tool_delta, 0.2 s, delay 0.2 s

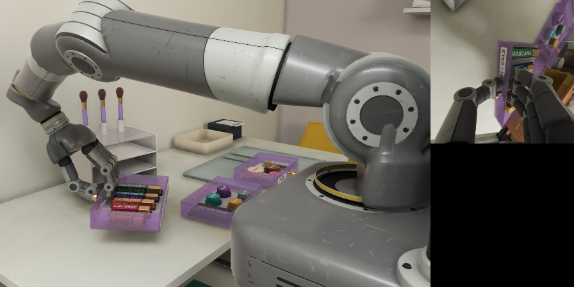R -265 363 895, 52 85 2, 85 -52 4, 0, tips 0 -11 175, 30 11 178, 0 11 178, -30 10 178. Base. Camera 460, 0 26 96, 100 -1 0

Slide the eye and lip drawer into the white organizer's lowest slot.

R497504492501521466500t500528484i500484493m500483492r500483492 B500500500
